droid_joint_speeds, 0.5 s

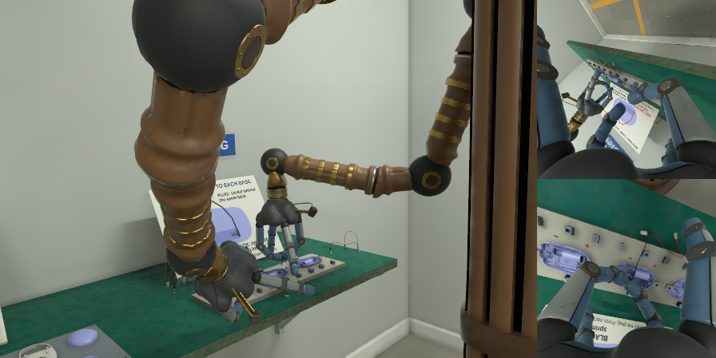R joints -9 13 -27 90 8 -104 -26, 541 40 911, -5 0 -100, 46 89 -2, 0, tips 0 -8 163, 122 0 174, 1 8 163, -122 0 175. L joints 107 70 -147 109 137 -22 -112, 382 302 947, 44 -71 -55, -29 47 -84, 12, tips 0 16 163, 146 0 158, 0 -16 163, -146 0 158. Torso joints 599. Base. Camera -320 846 1302, 74 -66 -13, -67 -74 -4

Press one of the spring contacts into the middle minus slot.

[0.08, 0.04, -0.10, -0.12, 0.05, 0.09, -0.88, 1.00, 0.000, 0.000, 0.000, 0.000, 0.000, 0.000, 0.000, 0.000, 0.000, 0.000, 0.000, 0.000, 0.00, 0.00, 0.00, 0.00, 0.00, 0.00, 0.00, 0.94, 0.000, 0.000, 0.000, 0.000, 0.000, 0.000, 0.000, 0.000, 0.000, 0.000, 0.000, 0.000, 0.000, 0.000, 0.000, 0.000]
